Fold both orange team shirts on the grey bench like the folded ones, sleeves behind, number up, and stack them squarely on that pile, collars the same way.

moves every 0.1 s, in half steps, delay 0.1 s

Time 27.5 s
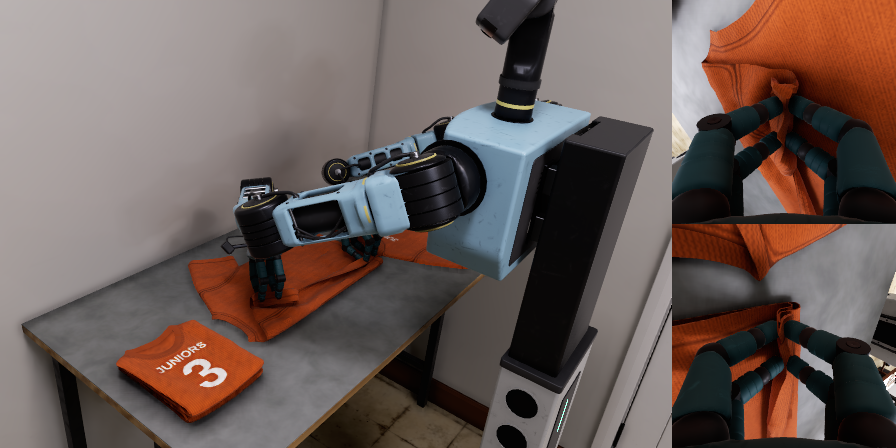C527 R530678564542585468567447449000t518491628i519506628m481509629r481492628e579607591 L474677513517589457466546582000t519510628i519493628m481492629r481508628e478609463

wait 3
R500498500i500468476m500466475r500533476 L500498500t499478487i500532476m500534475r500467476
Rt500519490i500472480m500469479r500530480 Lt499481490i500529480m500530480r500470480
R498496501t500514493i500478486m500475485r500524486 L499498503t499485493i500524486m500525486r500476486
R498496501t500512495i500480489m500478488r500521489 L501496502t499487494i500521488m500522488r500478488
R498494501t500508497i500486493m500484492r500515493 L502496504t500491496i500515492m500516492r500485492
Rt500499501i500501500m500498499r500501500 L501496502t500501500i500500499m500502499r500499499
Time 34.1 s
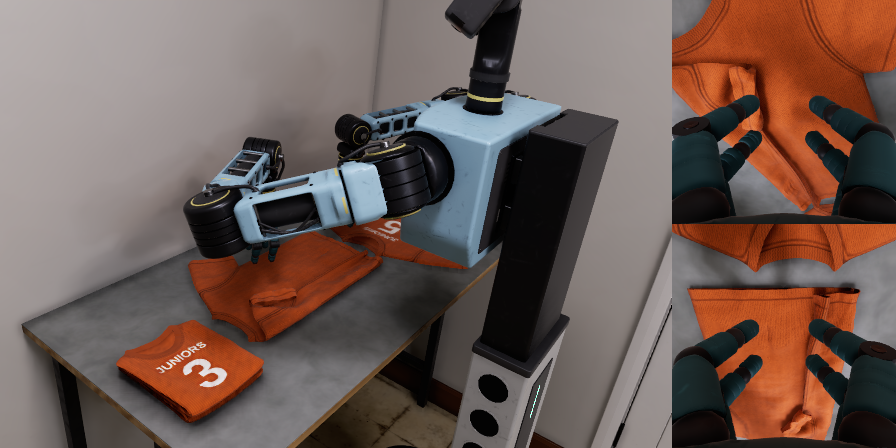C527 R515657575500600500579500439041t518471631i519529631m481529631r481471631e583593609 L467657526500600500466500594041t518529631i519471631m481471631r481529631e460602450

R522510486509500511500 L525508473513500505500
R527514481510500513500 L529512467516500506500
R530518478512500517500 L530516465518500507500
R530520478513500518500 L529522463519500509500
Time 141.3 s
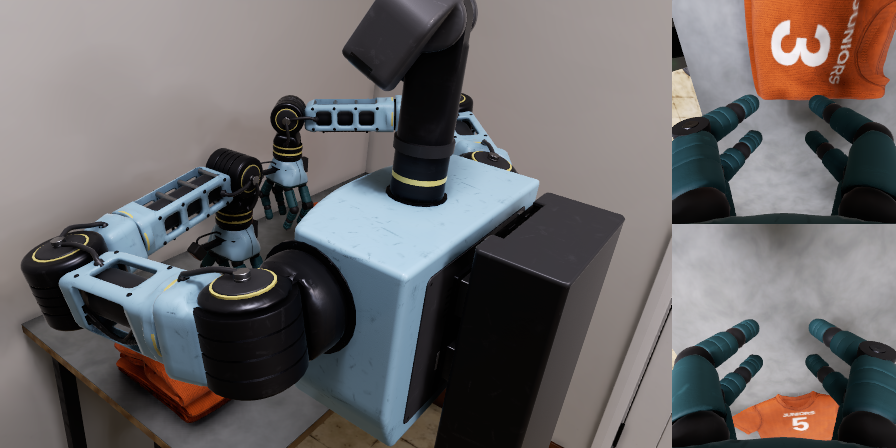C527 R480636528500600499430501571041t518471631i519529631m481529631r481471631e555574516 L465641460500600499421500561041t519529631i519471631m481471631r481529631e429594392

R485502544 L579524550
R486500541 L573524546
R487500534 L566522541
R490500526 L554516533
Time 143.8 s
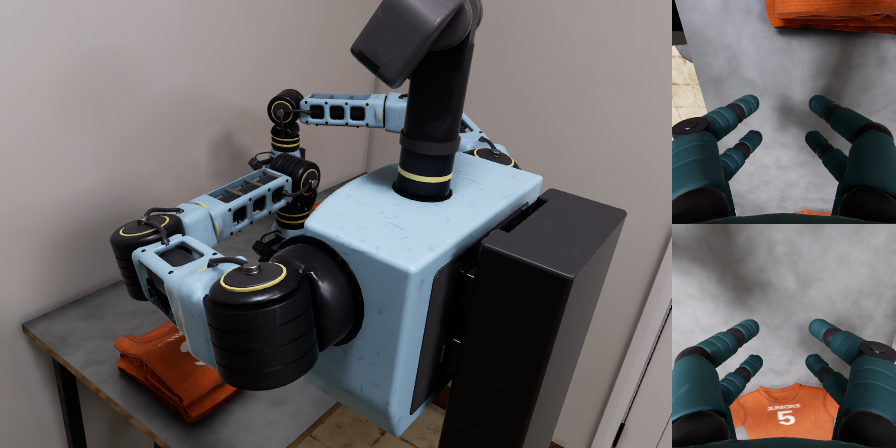C527 R479637544500600500430500571041t518471631i519529631m481529631r481471631e552575520 L487647477500600500421500561041t519529631i519471631m481471631r481529631e447596413

B504459501
B505455500
B505450500
B506446500
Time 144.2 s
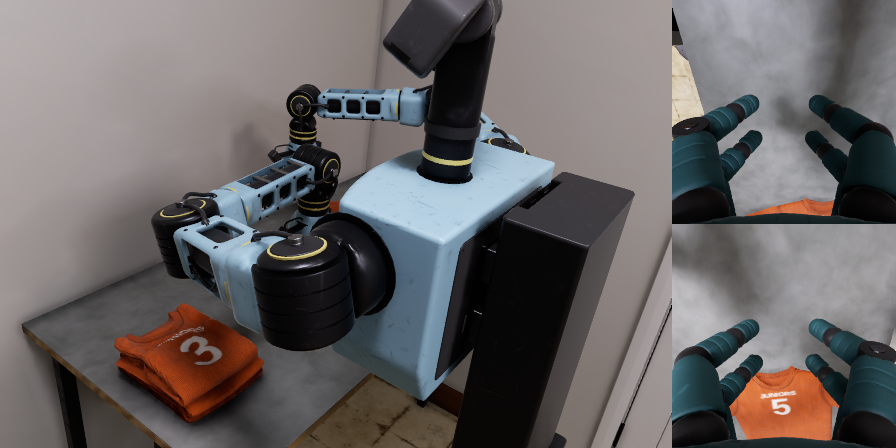C527 R488637559500600500430500571041t518471631i519529631m481529631r481471631e561575535 L497647492500600500421500561041t519529631i519471631m481471631r481529631e456596427

B506443501
B507441501
B507439501
B507438500
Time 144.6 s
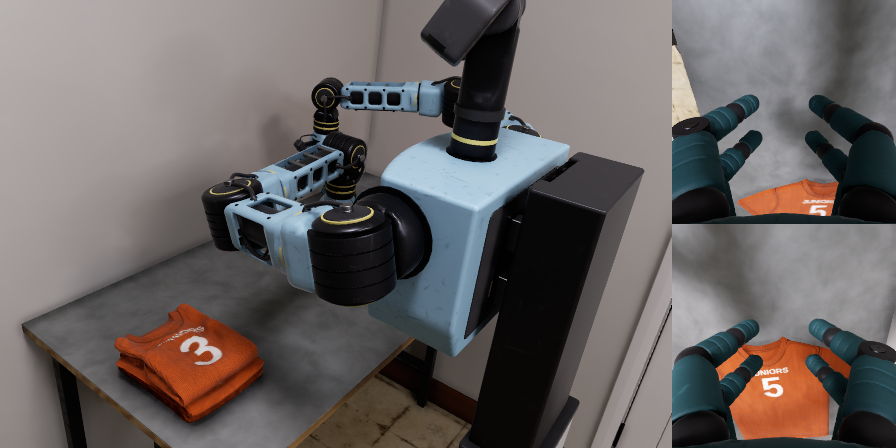C527 R500637580500600500430500571041t518471631i519529631m481529631r481471631e573575556 L509647513500600500420500561041t519529631i519471631m481471631r481529631e469596448

B507438500
B507438501
B507439501
B506442500
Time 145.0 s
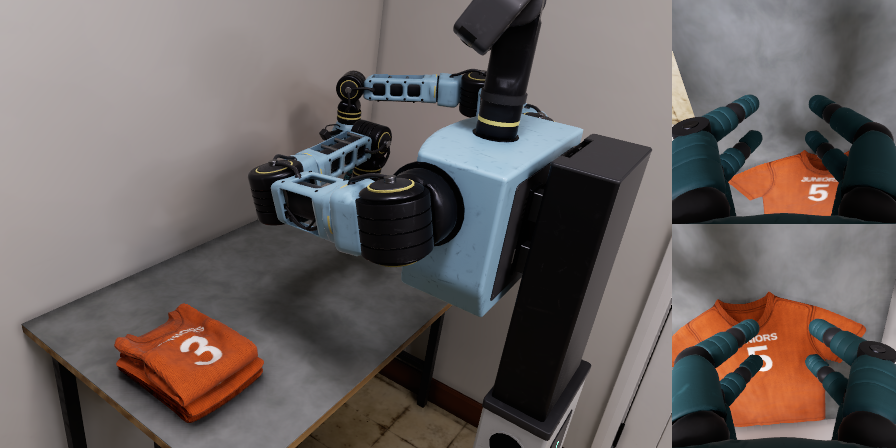C527 R514637603500600500430500571041t518471631i519529631m481529631r481471631e587575579 L523647536500600500420500560041t519529631i519471631m481471631r481529631e483596471

B506445500
R500498496502500499500 B505448501
B505452501
R500498496 B505457500
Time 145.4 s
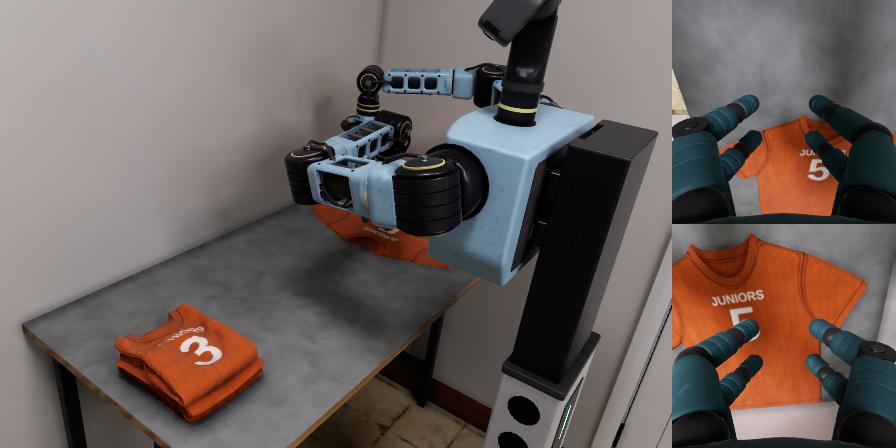C527 R527637624500600500429500571041t518471631i519529631m481529631r481471631e599575600 L536647557500600500420500560041t519529631i519471631m481471631r481529631e496596491

B504463500
B503469500
B503474500
B503480500
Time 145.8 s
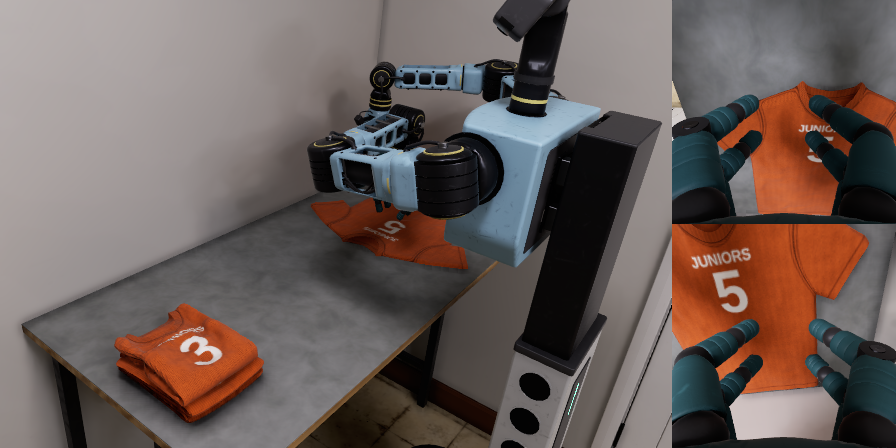C527 R535638638500600500429500571041t518471631i519529631m481529631r481471631e608575614 L545647571500600500420500560041t519529631i519471631m481471631r481529631e504596505

B502488501
B500495500
hold
L499498494
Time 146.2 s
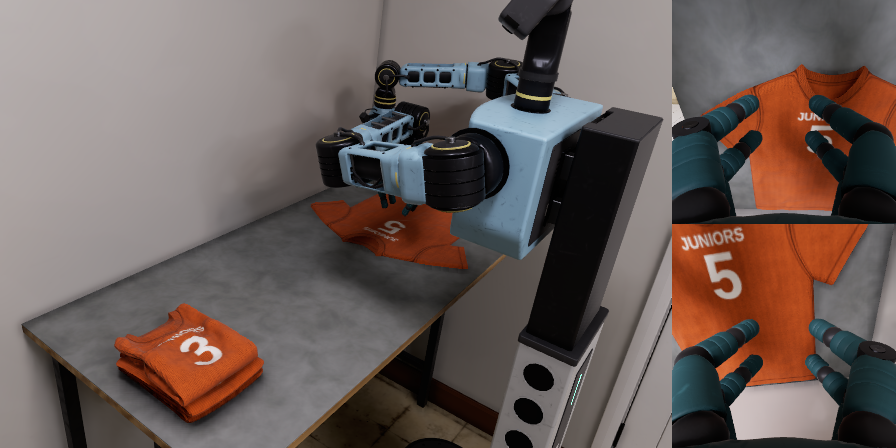C527 R538638643500600500429500571041t518471631i519529631m481529631r481471631e611575619 L548647576500600500420500560041t519529631i519471631m481471631r481529631e507596510

hold
hold
L503506503
L506514504
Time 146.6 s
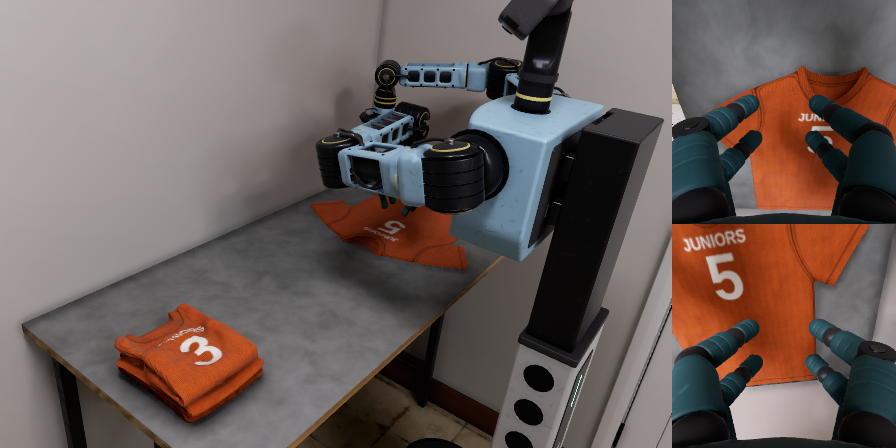C527 R538637642500600500429500571041t518471631i519529631m481529631r481471631e611575619 L547647576500600500420500560041t519529631i519471631m481471631r481529631e508596511

L510524507
L514534511
L515546515
R501498497 L516554517
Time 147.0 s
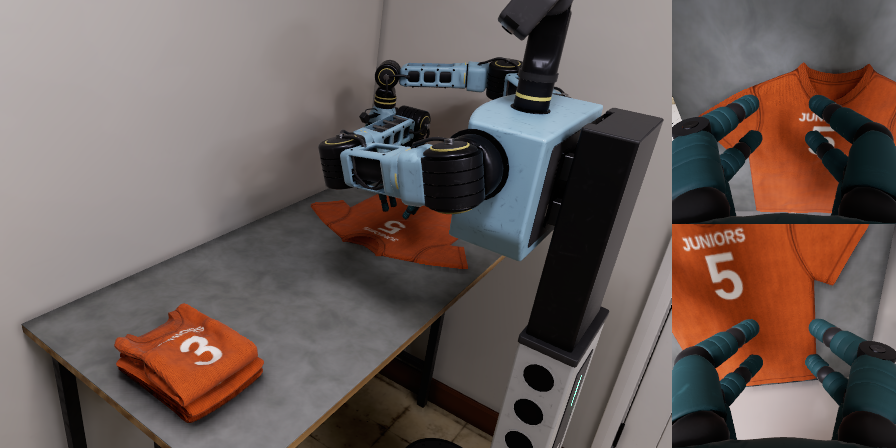C527 R538637643500600500429500571041t518471631i519529631m481529631r481471631e611575619 L549650577500600500420500560041t519529631i519471631m481471631r481529631e509597512

L516558517
L515560515
L514562511
L510564509
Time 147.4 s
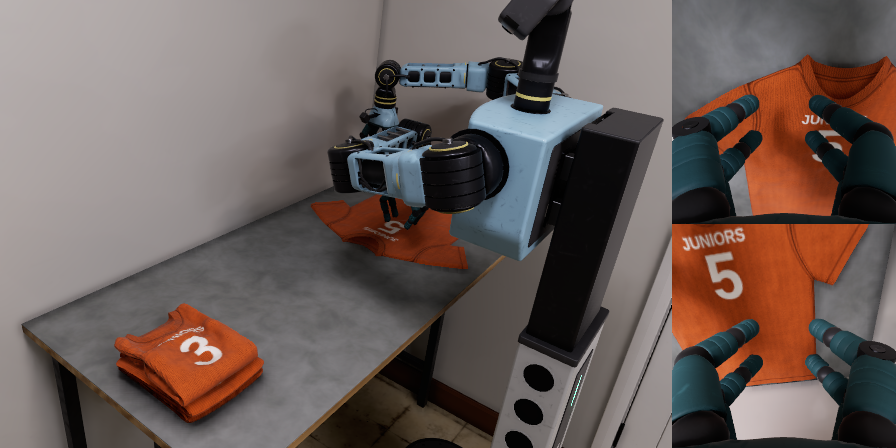C527 R538637643500600500429500571041t518471631i519529631m481529631r481471631e611575619 L551660581500600499420500560041t519529631i519471631m481471631r481529631e514601514

L508564508
L507564506
L505560502
L503554501
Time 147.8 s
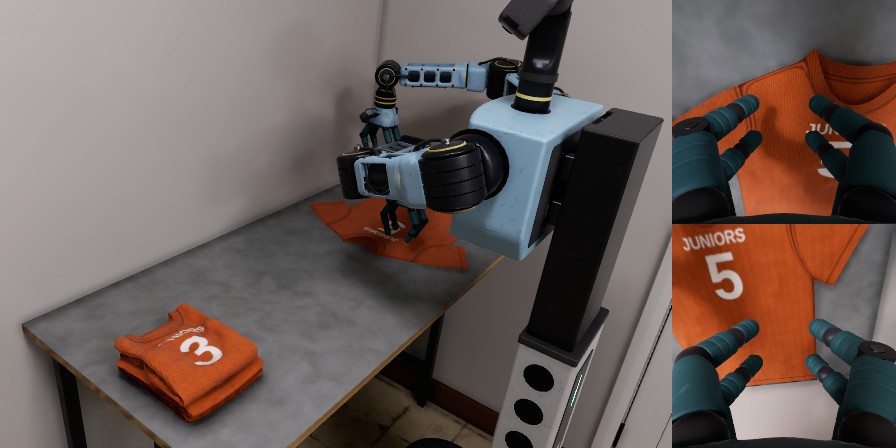C527 R538637643500600500429500571041t518471631i519529631m481529631r481471631e611575619 L553670582500600499420501560041t519529631i519471631m481471631r481529631e518605515

L502542499
L501532497
L501518497500502500500
hold
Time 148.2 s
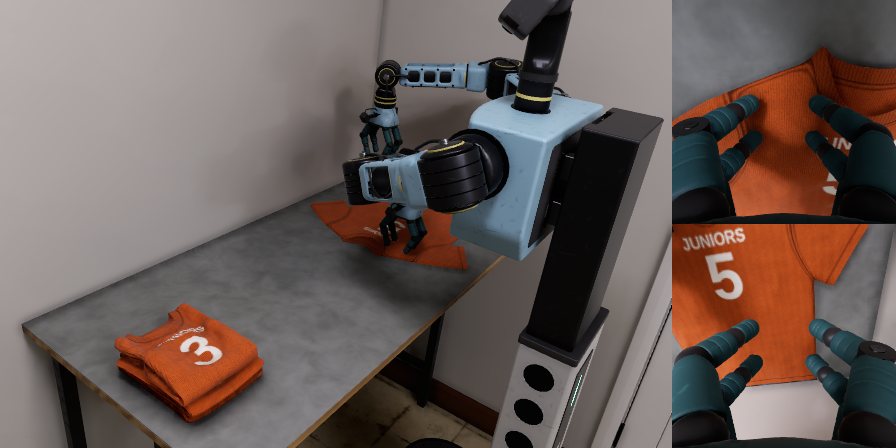C527 R538637643500600500429500571041t518471631i519529631m481529631r481471631e611575619 L553678583500600500420500560041t519529631i519471631m481471631r481529631e521607515

L501502497
hold
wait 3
L499502498
hold
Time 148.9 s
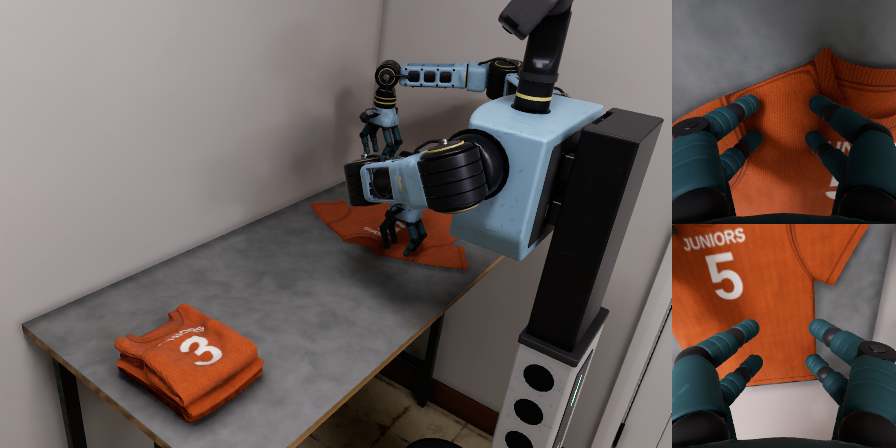C527 R538637643500600500429500571041t519471631i519529631m481529631r481471631e611575619 L553679583500600499421500561041t519529631i519471631m481471631r481529631e522608515

L501504497
L500504496
L500504496
L500504496
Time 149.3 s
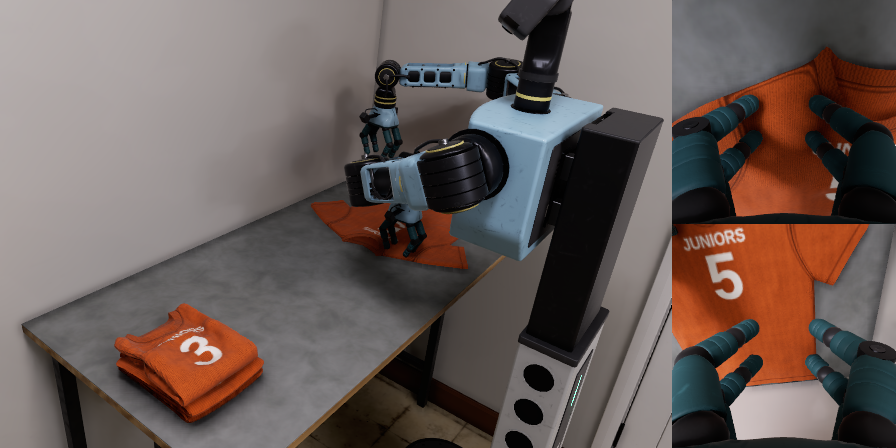C527 R538637643500600500429500571041t518471631i519529631m481529631r481471631e611575619 L553680583500600499421501561041t519529631i519471631m481471631r481529631e522608515

L501504497
L501504497
L499504498
L499504498
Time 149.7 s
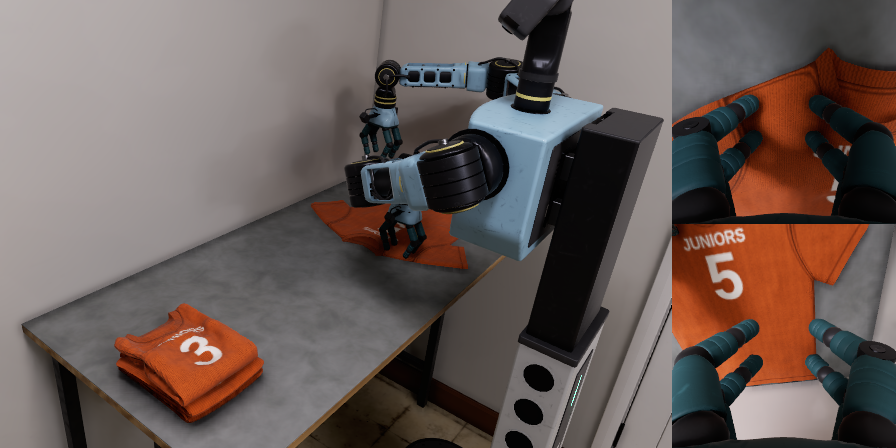C527 R538637643500600500429500571041t519471631i519529631m481529631r481471631e611575619 L553681583500600499421500561041t519529631i519471631m481471631r481529631e522609515

hold
Lt500497499i500504499m500504499r500496499
Lt500494498i500509498m500509498r500491498
Lt500490498i500514497m500514497r500486497
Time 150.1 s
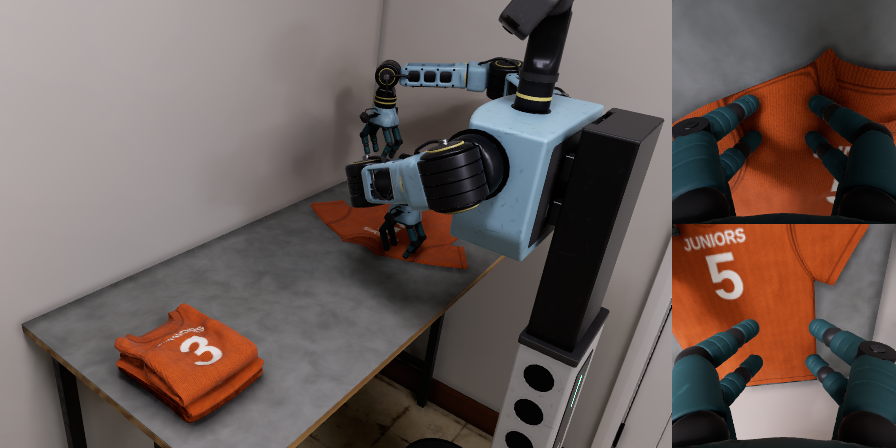C527 R538637642500600500429500571041t518471631i519529631m481529631r481471631e611575619 L553681583500600500421500561041t519528631i519471631m481471631r481528631e523609515

Li500512497
Lt500490498i500514496m500515496r500485496
L502502495t500494499i500508498m500508498r500492498
Lt500497500i500503500m500503500r500497500
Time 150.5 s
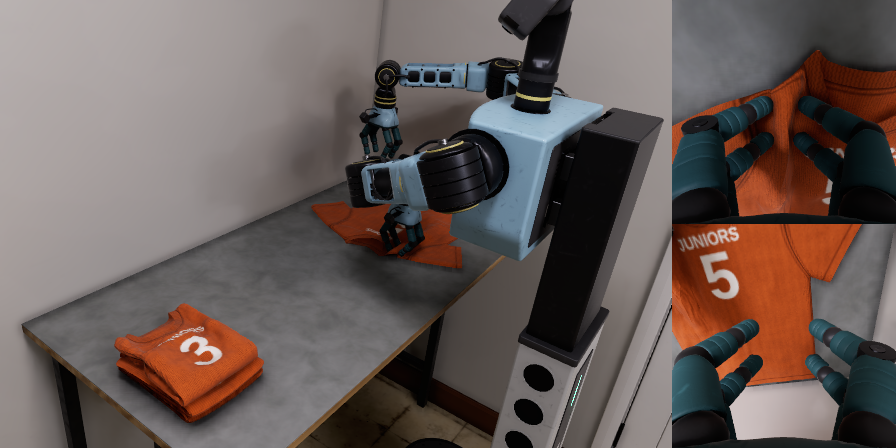C527 R538637643500600500429500571041t518471631i519529631m481529631r481471631e611575619 L553681583500600499421500561017t519518629i519485628m481484628r481515628e523609515

Lt500500501i500498502m500498502r500502502
Li500496503m500497503r500503503
L498502496t500501501m500496502r500503502
Li500497502r500503502
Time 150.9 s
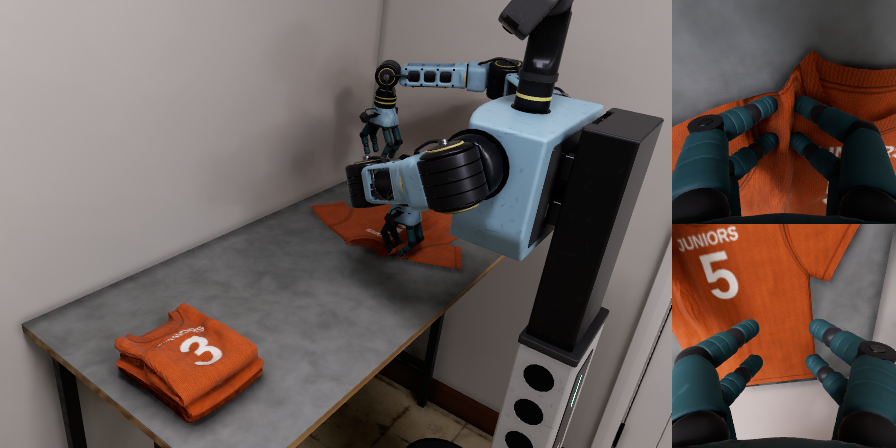C527 R538637643500600500429500571041t518471631i519529631m481529631r481471631e611575619 L553681583500600499421500561013t519515629i519486629m481487629r481513629e523609515

Lt500501501m500497501
Lt500502501i500498500m500497501r500504501
Lt500504502i500496501m500495502r500506502
Lt500506502i500493501m500493502r500509502
L499502498t500507501i500493501m500492501
Lt500507501i500493501m500492501r500509501
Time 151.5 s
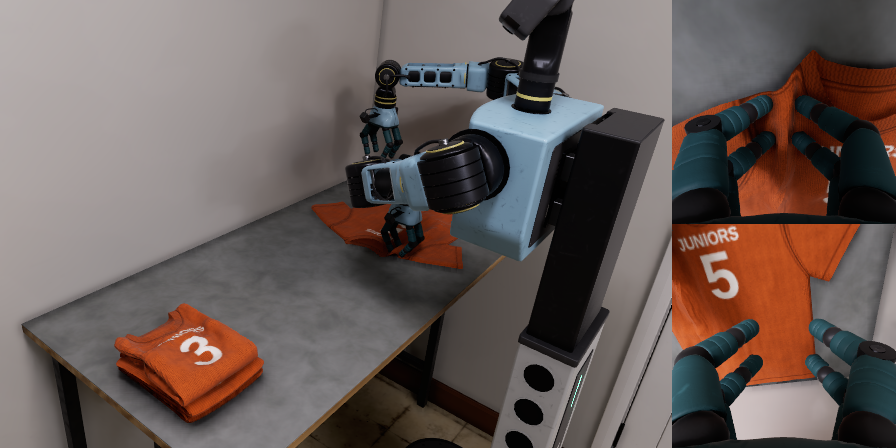C527 R538637643500600500429500571041t519471631i519529631m481529631r481471631e611575619 L553681583500600500421500561019t519517630i519482630m481483630r481516630e523609515

Lt500507501i500495501m500493501r500508501
Li500496501m500494501r500508501
hold
Lt500498500i500504499m500503500r500497500
